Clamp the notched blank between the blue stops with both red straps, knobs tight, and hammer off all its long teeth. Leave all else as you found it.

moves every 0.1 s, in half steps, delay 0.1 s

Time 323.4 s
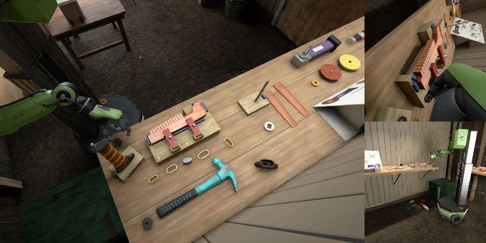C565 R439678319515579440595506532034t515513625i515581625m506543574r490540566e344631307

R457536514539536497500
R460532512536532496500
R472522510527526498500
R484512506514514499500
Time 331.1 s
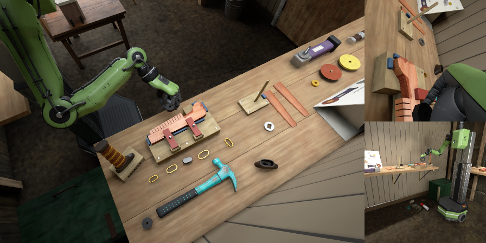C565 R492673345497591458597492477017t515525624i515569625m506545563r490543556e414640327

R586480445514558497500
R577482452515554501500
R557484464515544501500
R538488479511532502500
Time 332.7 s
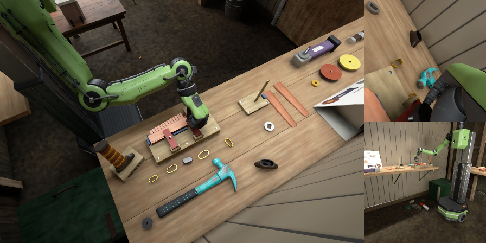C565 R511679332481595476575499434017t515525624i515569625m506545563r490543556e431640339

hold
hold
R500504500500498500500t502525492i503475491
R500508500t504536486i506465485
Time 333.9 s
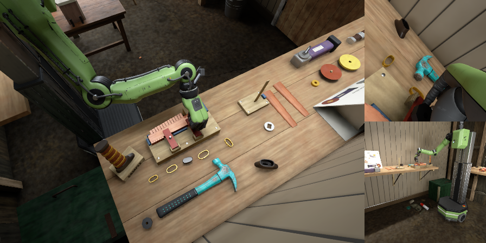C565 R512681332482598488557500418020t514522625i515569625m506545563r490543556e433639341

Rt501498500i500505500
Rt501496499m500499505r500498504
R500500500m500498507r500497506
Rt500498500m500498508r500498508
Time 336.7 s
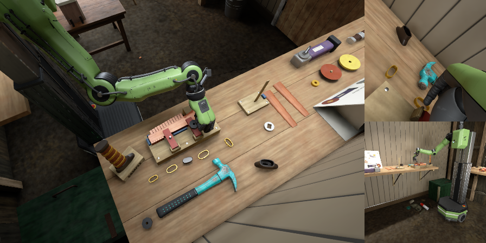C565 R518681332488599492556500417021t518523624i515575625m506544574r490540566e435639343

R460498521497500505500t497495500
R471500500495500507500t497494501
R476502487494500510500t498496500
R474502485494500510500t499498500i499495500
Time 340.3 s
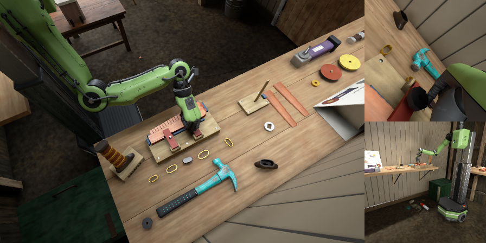C565 R505681331478596484556500417025t515518624i515573625m506544574r490540566e430640339

R541498472502500498500i500502500
R533498492505500493500i500504500
R525498511504500491500
R524498515506500490500
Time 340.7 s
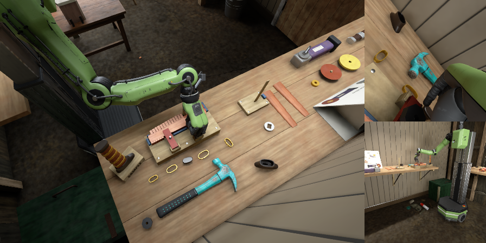C565 R511682327479597486556500417030t511514624i515574625m506544574r490540566e434638341

R529498512506500490500t506506500
R534498505505500493500t507509500
R530498505505500493500t508513500
R517498512505500493500t506516499
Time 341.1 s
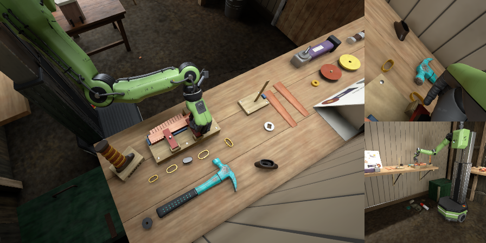C565 R516681330484598489557500418036t513508625i515575625m506544574r490540566e436638343

R494500526503500493500t502514499
R467500536t500506499
R458500530498500502500t497497500
R465500508497500507500t497494501
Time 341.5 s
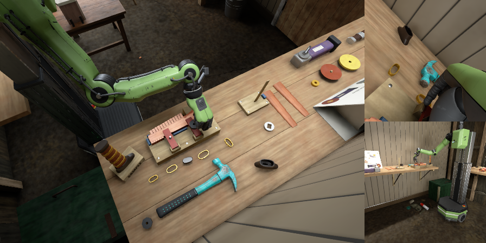C565 R514681335488599491557500418020t518524624i515575625m506544574r490540566e433641343

R475502491495502507500
R476502485494502510500
R471502490496500509500t499499500i499494500
R467502497496500509500i500493500
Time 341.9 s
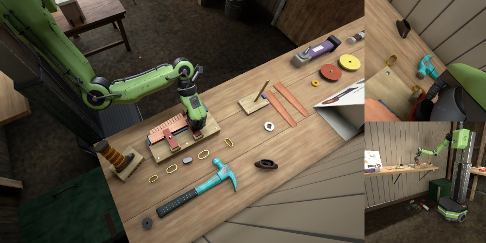C565 R510681334483598488557500418028t516519625i515580625m506544574r490540566e432641341

R472500494495500507500i500491500
R486500483495500507500i501490500
R508500472497500507500i501492500
R531500464498500502500i500498500
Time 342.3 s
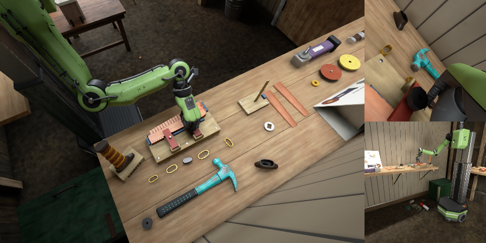C565 R505681331478596484557500418025t515518625i515573626m506544574r490540566e430640339

R541500472502500498500i500503500
R534498494505500493500
R525498511505500493500
R524498515506500490500t504504500
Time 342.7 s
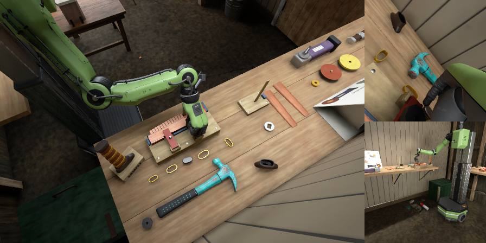C565 R511682327479597486556500417030t510514624i515575626m506544574r490540566e434638341

R529498512506500490500t506506500
R534496505506500490500t508510500
R530498505504500491500t509513500
R517500512505502493500t506516499
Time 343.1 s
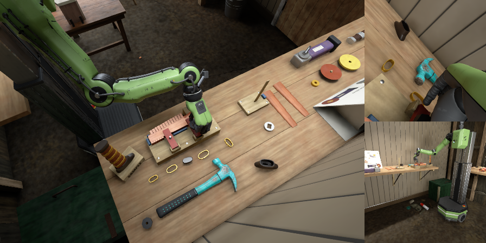C565 R516681330484598489557500418036t513508625i515575626m506544574r490540566e436638343

R494500526503502495500t502514498
R467498536t499505499
R458500530498500500500t497497500
R465500510495500505500t497494501
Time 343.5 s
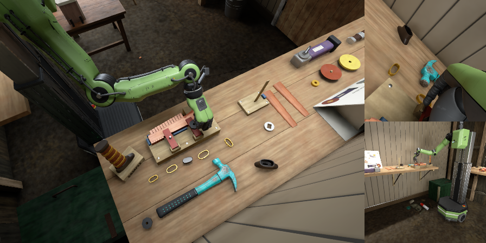C565 R514681335488599491556500417020t518524624i515575626m506544574r490540566e433641343

R475500491496500509500
R476502485494500512500
R471502490494500510500t499499500i499495499
R466502495495500507500i499493499
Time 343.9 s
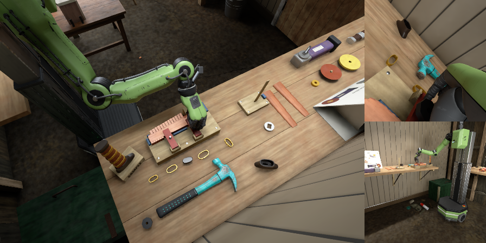C565 R509681334482598488557500418028t516519624i515580626m506544574r490540566e431641341

R472500494495502507500i499491499
R484500485495502507500i500490499
R496500482495500507500i501492499
R499500488i501498500
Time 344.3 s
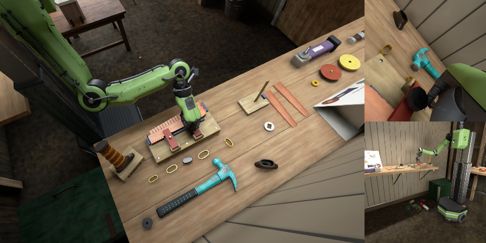C565 R505682332478596485556500417025t515519624i514574625m506544574r490540566e430641339

Ri500502501
Ri500503501
hold
R512500491i500501500
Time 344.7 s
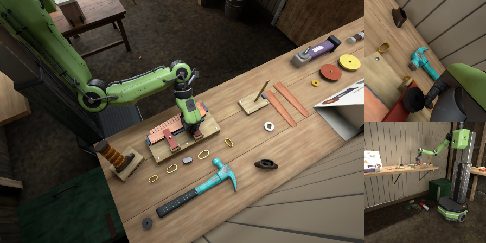C565 R504682330477596484556500417026t515518624i515575626m506544574r490540566e430640339

R532500476502500498500
R542500476503500495500
R534500494505500493500
R525498509505500493500
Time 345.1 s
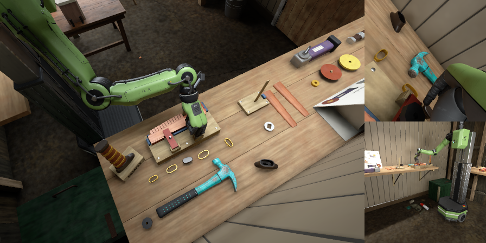C565 R511682327479597486556500417030t511515624i515575625m506544574r490540566e434638341

R524498515506500490500
R529498512506500490500t506507500
R534498505504500491500t507510500
R530498504505500493500t508513500
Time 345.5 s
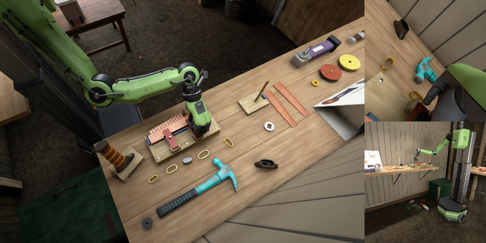C565 R516682330484598489557500418036t514509625i515575625m506544574r490540566e436638343

R515500513505500493500t505516499
R494500526t502514499
R467500536t499505499
R458498530498502500500t497497500
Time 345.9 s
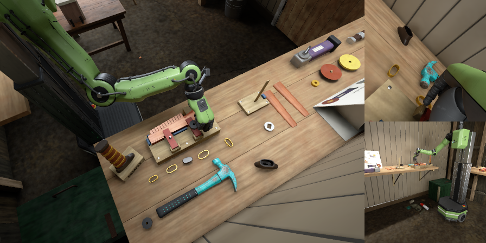C565 R516682334488599491557500418020t518525624i515575625m506544574r490540566e435640343

R465500508497502505500t497494501
R475500491496500509500
R476502485494500512500t499497500
R471502490494500510500i499495500
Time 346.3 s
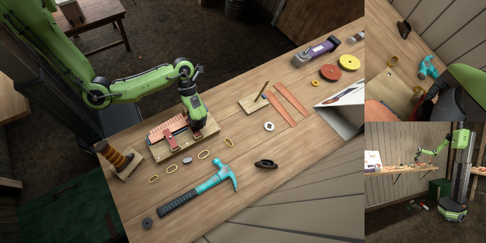C565 R510682334483598488557500418028t516519625i515580626m506544574r490540566e432641341

R467502497495500507500i499493500
R472502494495500507500i500491499
R484500483495502507500i501490499
R506500472495502507500i501492499
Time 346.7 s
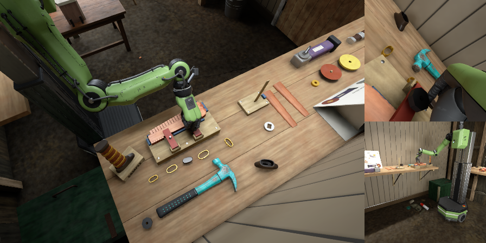C565 R505682332479597485556500417026t515518624i515574625m506544574r490540566e429641339

R533500464498500502500i500498500
R541500472502500498500i500502500
R534498494505500495500i500503500
R525498511505500493500
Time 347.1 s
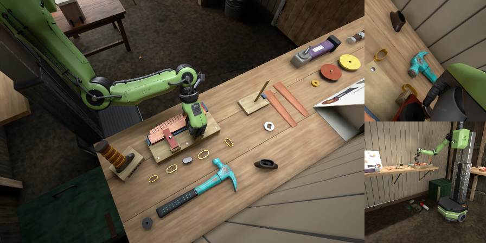C565 R510682327478596485556500417028t513516624i515573625m506544574r490540566e433639340

R524496515506500490500t504504500
R529496512506500488500t506507500i500501500
R534498505504500491500t507510500
R530498505505500493500t507513500
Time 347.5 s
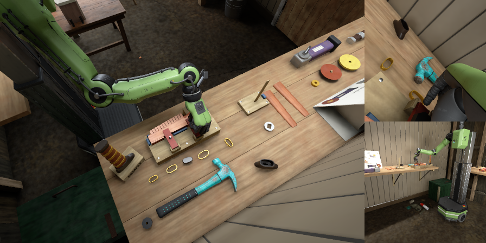C565 R516682330484598490556500417036t514509625i515575625m506544574r490540566e436638343

R517500512505500493500t505516499
R494500526503500493500t502514499
R467500536t499505499
R458498530498500502500t497497500
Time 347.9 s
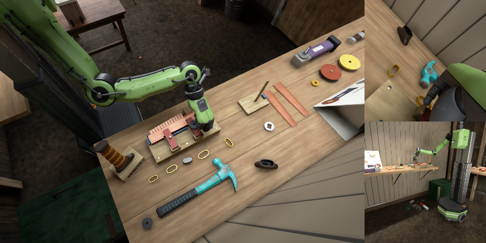C565 R516682334488599492556500417020t518525624i515575625m506544574r490540566e434640343

R465500510497500507500t497494500
R475502491496500509500
R476502485494500510500i499496500
R471502488494502510500
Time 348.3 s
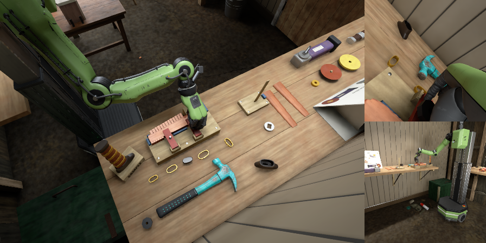C565 R510682334483598488557500418028t516519624i516580625m506544574r490540566e432641341

R466502495495502507500i499493500
R472502494495500507500i499491500
R486500485495500507500i500490500
R508500473497500507500i501492499
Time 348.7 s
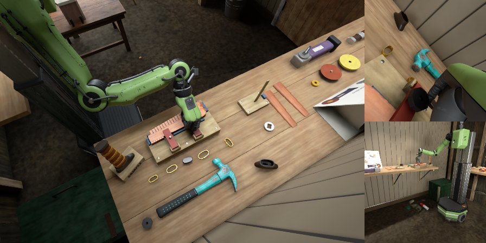C565 R505682332479597485556500417025t515519624i514574626m506544574r490540566e429641339

R531500464498500502500i501498500
R539500473502500498500i500503500
R533498492505500493500
R525498509505500493500
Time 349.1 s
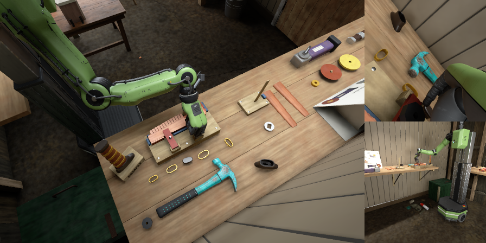C565 R511682327479597486556500417029t511515624i515574625m506544574r490540566e434638341

R524496515506500490500t504503501i500501500
R529498512506500490500t506506501
R534498505506500490500t507509500
R530498505505500493500t508513500
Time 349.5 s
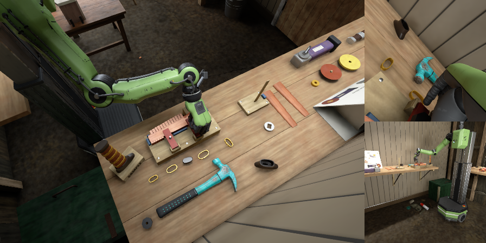C565 R516682330484598489557500418036t513508625i515575625m506544574r490540566e436638343

R517500512505500493500t506516499
R494500526503500493500t502514499
R467500536t499506499
R458498530498500502500t497497500
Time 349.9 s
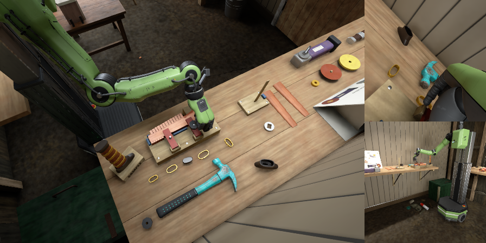C565 R516682334488599491557500418020t518524624i515575625m506544574r490540566e434640343

R465500510497500507500t497494500
R475502491496502509500
R476504485494502510500
R471502488494500510500i499494499
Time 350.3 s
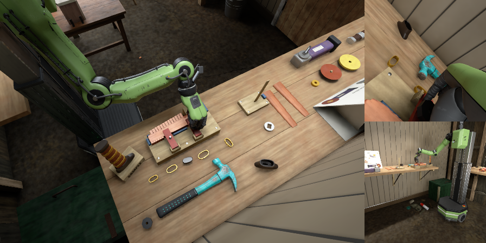C565 R511682335484598489556500417028t516519624i516580626m506544574r490540566e432641342

R467500497495500507500i499493499
R472502494495502507500i500491499
R484502485495500507500i501491499
R496500481495500507500i501492500
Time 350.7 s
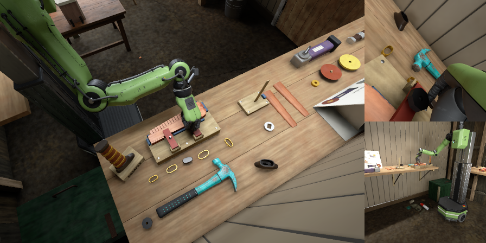C565 R505682332479597485556500417026t515518624i515574625m506544574r490540566e429641339

Ri500498500
Ri500502501
Ri500503500
Ri500503500
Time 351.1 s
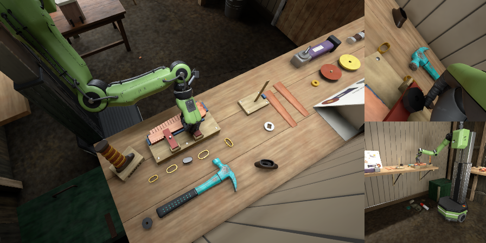C565 R505682330477596484556500417025t515518624i515574625m506544574r490540566e430640339

R512500491
R532500476502500498500
R540500477
R534498494505500495500
R525498509504500491500
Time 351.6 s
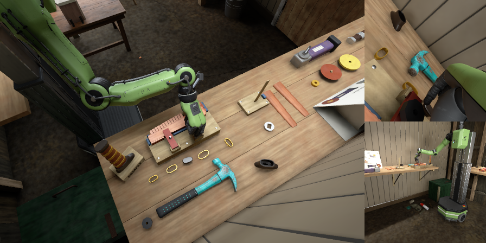C565 R510682327478596485556500417027t515518624i515575625m506544574r490540566e433639340

R524498515506500490500
R527498512506500490500t506507500
R534498505504500491500t507510500
R530498504504500491500t508513500
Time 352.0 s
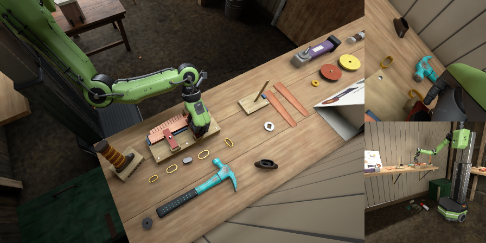C565 R514682329483598489556500417035t510510624i515575625m506544574r490540566e435639342

R517500512505500493500t505516500
R494500526503500495500t502514499
R467498536t500506499
R458498530498500502500t497497500
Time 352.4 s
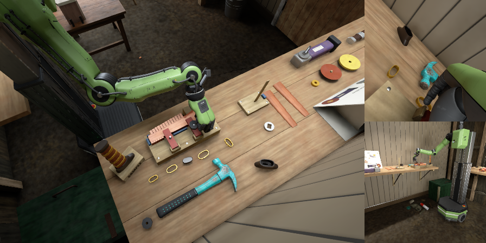C565 R518682332488599492557500418022t518523624i515575625m506544574r490540566e436639344

R465500508497500505500t497494500
R475502491495502507500
R476504485494502510500t499497500i499497500
R471502488494500510500i499495500
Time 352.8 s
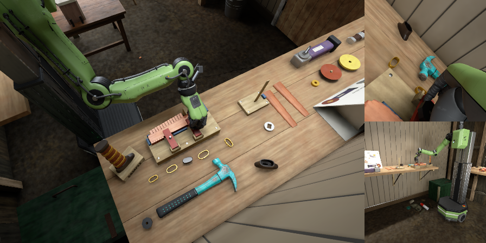C565 R511682335486598489557499418027t516520624i516580625m506544574r490540566e432641342

R466500495496500509500i499493500
R470500495496502509500i499491499
R484500485496502509500i500489499
R506500472i501490499
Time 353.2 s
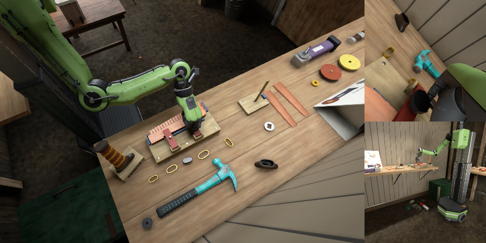C565 R505682333479597486556500417027t516518624i514576625m506544574r490540566e430641340

R531500464i500498500
R541500472502500498500i500503500
R533498492503498493500
R525498509504500491500
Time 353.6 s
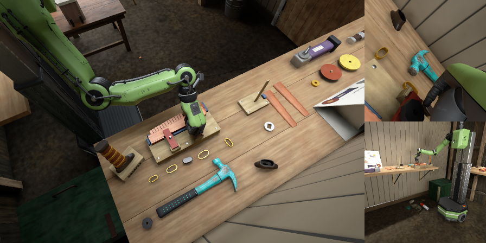C565 R510682327478596486556501417029t513515624i515573625m506544574r490540566e434638341

R524498515506500490500t504505500
R529498512506500490500t506507500
R534498505504500491500t508509500
R532498507504500491500t511513500
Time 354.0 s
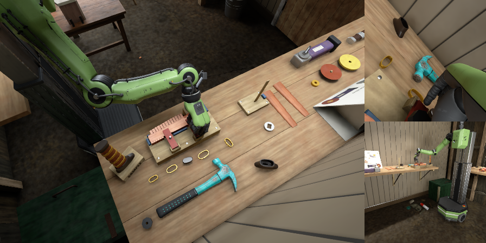C565 R515682329483598489557500417036t506508624i515575625m506544574r490540566e436638343

R522498517506500490500t514518500
R504498528t516522500
R473500535t508515499
R457498528498502502500t498499500
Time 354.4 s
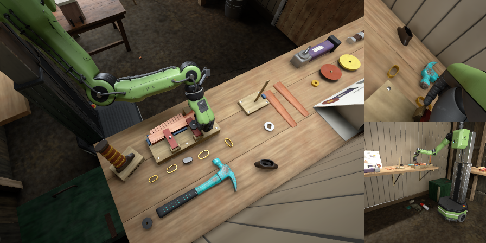C565 R518682333488599492557500418022t519522624i515575625m506544574r490540566e436639344

R461498507497502505500t494493501
R473500492495500507500t494492501
R476504485494500512500i499498500
R465502483494502512500t499498500i498497500
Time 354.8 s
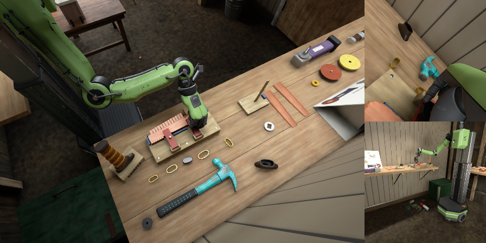C565 R512682336486598489557499418026t516520625i517578625m506544574r490540566e432641342

R456502485494504510500i497496500
R457504483494504510500i495493500
R475502479495502507500i497488500
R507498486494484510500
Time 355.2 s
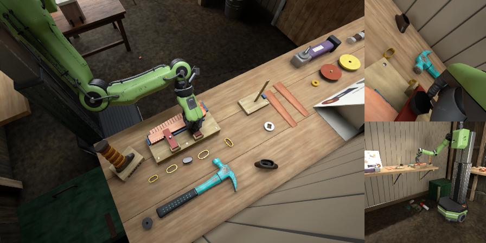C565 R505682333480597486557500418028t515519625i515579626m506544574r490540566e429641340

R541500499494452510500i501499500
R547502510488430511500i501502500
R525502511480422513500
R504500509480438511500t500508500i500498500
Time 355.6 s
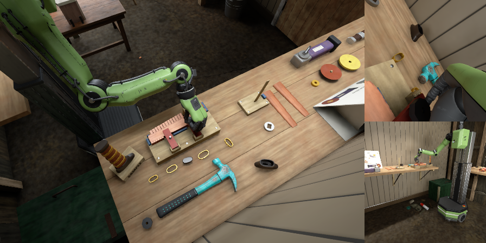C565 R511682331479594474578500437025t515518625i515574626m506544574r490540566e430641339

R497500505489468505500t500506500i500498500
Rt500506500
Rt500504499i500494499
Rt501518495i502481495m500500498r500500499
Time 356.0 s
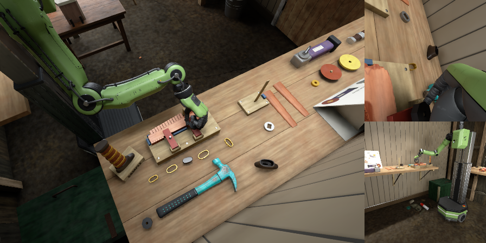C565 R511682332484590461592500462020t515523625i515573626m506544574r490540566e426641337

Rt504533488i505467488m500500497r500500497
Rt505544479i507459480m500500497
Rt505543479m500500497r500500497
R504500501506512499500t504543479i502459479m500500497r500500497
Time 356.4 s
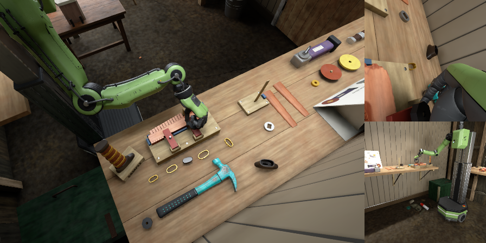C565 R511682331484591461592500461016t516526624i518569625m506544571r490540563e426641336

R503498497513538493500m500500497
R503498495520556489500t507543480i506460480m500500497r500501497
R503498493519564485500t509541481i505462482m500500497
R498496492519566483500t512540482i504464484m500500497r500501497
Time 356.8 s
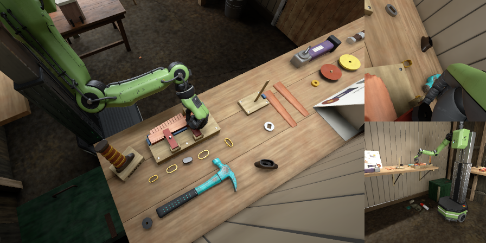C565 R512682332481594472582500442016t509525624i517568625m506544568r490540560e429641339

R496496493516566482500t515538484i503468486m500500497
R494496493514564482500t517537485i503469487m500500497r500501498
R495496495512564479500t519536486i501470488m500501498
R493496497511566477500t520536485r500501499
